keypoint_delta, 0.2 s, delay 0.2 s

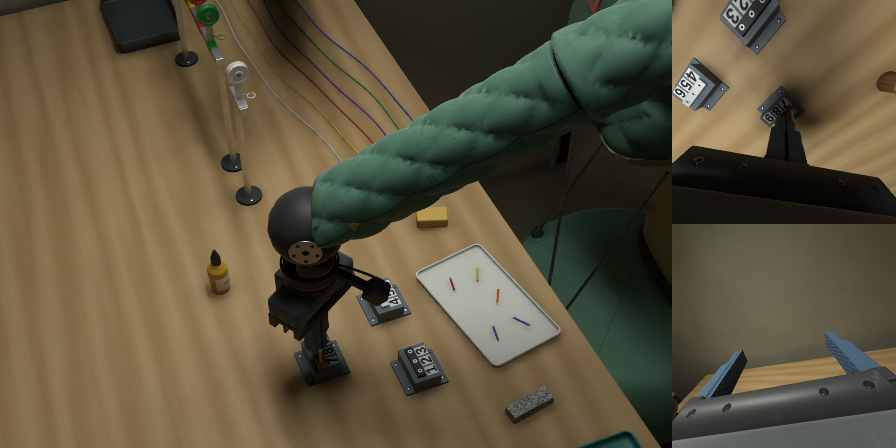R -243 735 1248, -83 7 -55, -54 14 83, 110. L -67 1063 833, -1 100 1, -59 0 -80, 2. Camera 1114, -3 72 70, 100 4 0

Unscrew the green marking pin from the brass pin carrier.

R500500501500500500500500500 L501496501492499488508499506
